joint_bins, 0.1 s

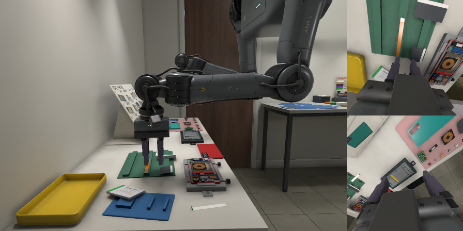R joints -15 7 -6 127 13 -112 25, 330 -250 163, 0 0 -100, -50 -87 0, 94. L joints 1 -2 1 93 -13 -94 -77, 440 223 51, 0 -2 -100, -100 -3 0, 30. Torso joints 559. Base. Camera 377 775 273, 0 -99 -17, -100 0 -3

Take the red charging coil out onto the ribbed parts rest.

128 128 128 128 128 128 128 255 117 129 124 140 127 125 131 176 128 128 128 128
